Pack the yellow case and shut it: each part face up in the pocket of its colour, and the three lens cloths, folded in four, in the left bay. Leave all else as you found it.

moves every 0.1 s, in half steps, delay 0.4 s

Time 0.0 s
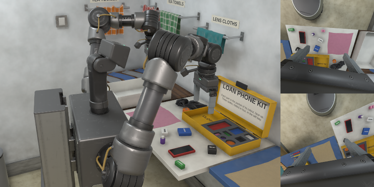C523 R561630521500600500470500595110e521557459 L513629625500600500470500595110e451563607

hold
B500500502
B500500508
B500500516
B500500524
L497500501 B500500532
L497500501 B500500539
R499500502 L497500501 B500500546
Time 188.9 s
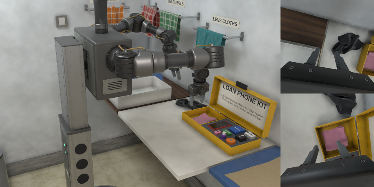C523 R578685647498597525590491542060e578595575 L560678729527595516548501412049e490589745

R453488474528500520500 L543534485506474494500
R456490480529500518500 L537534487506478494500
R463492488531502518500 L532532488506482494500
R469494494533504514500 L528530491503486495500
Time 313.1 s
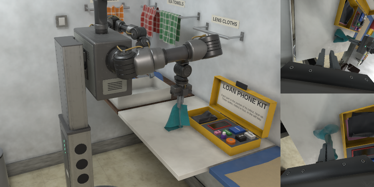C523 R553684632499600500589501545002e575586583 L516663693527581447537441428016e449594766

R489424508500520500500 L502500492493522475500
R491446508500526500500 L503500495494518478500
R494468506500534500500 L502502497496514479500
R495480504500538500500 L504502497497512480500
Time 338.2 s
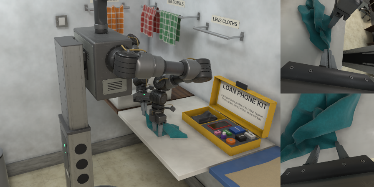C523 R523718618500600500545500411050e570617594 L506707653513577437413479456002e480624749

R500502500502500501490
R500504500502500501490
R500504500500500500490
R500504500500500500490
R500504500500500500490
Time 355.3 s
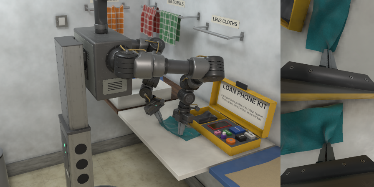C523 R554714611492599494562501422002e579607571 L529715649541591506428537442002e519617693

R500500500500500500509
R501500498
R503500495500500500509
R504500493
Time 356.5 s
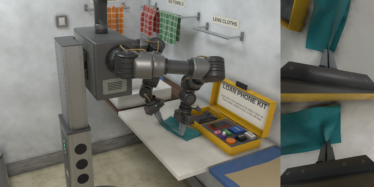C523 R555714610492599494562501422003e579607569 L529715649541591506428537442002e519617693

R503500495498500499509
hold
hold
R502500497498498499509
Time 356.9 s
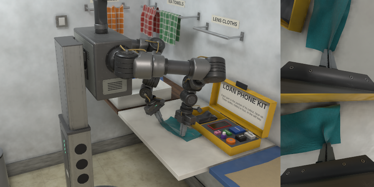C523 R556714609491599495562502422003e579607567 L530715648542591506428537442002e519617693

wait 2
R503502495
R505502491
R507502488
R510500487
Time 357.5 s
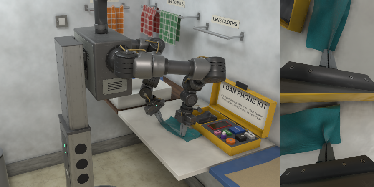C523 R556714608491599495563502422003e579607567 L530715648542591506428537442002e519617693

R510500487
R510502487497502498509e501508487
R507502488e500516484
R505502491498500499500e500514484
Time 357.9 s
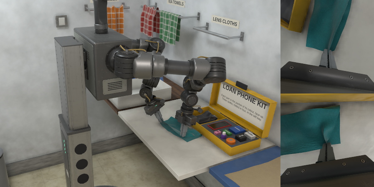C523 R557715607491599495563502422003e579607566 L530715648542591506428537442002e519617693

R504500493
hold
hold
R502502497
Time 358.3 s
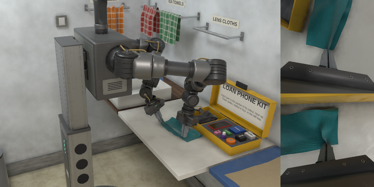C523 R558715606491599495562501422003e579608564 L530715648542591506428537442002e519617693

hold
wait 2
R499496497
R498492499
R498488499
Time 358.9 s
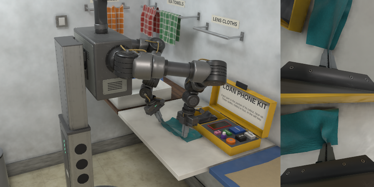C523 R558715606491599495563502422003e579609563 L530715649542591506428537442002e519617693

R496488500
R496488500
R497492501
hold
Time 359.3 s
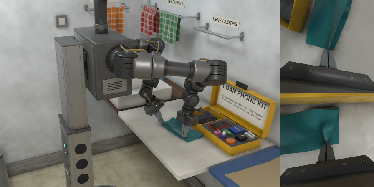C523 R558714606491599495562501422003e579609563 L530715649542591506428537442002e519617693

R500498500
hold
hold
hold
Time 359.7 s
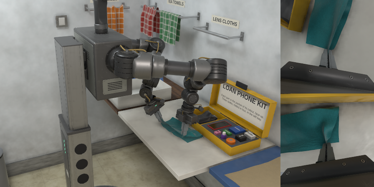C523 R557712606491599494563501422003e579607563 L529715649541591506428537442002e519617693

R500500500500500500540 L499500502500500500518
R500500500500500500540
R500500500500500500540
R500500500500500500540
R500500500500500500540
R498500499500500500540
hold
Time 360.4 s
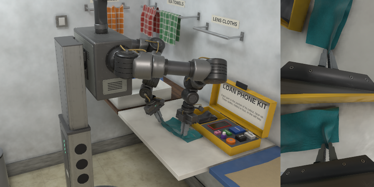C523 R558711606491599494562501422018e579607563 L529715649541591506428537442013e519617693

hold
hold
hold
hold
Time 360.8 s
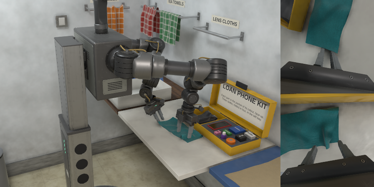C523 R557712606491599494562501422076e579607563 L529715649541591506428537442020e519617693

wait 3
R501494503 L498494499
R501484503 L498484499
R503472504 L497472501497502501500
R502462505 L496460503493502501500
R500462512 L495456509488502500500
R500466521501500498500 L494460515483504497500
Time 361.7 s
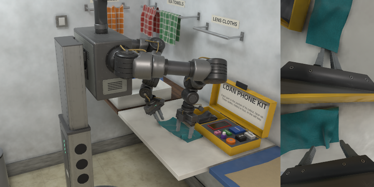C523 R558711606491599494562501422080e579607563 L529714649541591506427537442020e519616693

R499472527 L493468521478506494500
R497478533501502498500 L491472527473508491500
R498482536501502498500 L491474532470508492500
R497484537501502498500 L490474534468506491500
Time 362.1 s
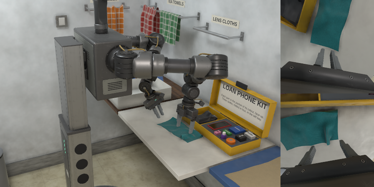C523 R558704608491599494562501422080e580602563 L528706650541591500427533441020e519611698

R497482537502502497500 L491474532469506490500
R497482537 L491474532469508490500
R497482537502502497500 L491474532471508491500
R497484537 L493474533471508491500
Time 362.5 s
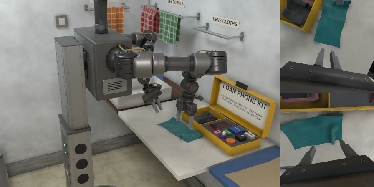C523 R558699614493600496562501421080e579599567 L527700655545587481425526439020e508612723

R497486533501502498500 L492476530473506491500
R498490524 L494480522479504493500
R499494513 L498488512487504495500
L500494504
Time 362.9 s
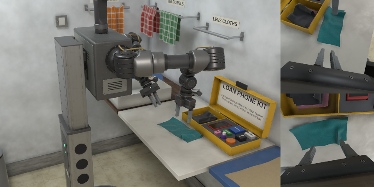C523 R557696622495600497561501421080e579597573 L525695662550578462424518438020e483620748

hold
hold
hold
R497508501501500498500
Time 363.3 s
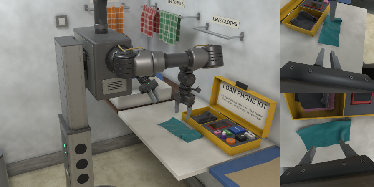C523 R557694627495600497560500420080e578596578 L524691666552570451422514438020e466623757

R496520503e499512506
R496534503502502497500e500522509
R499542502e498528508
R498546503504504497500e498532508
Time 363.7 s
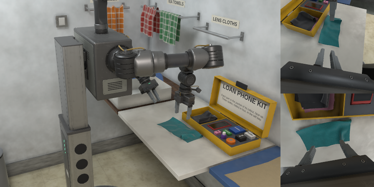C523 R557694626495600497560501420080e578596578 L524691666551570451422514438020e465623758

R496548503504504497500e498534503
R498546503e496538507
R496546503502502497500e495538509
R498546503
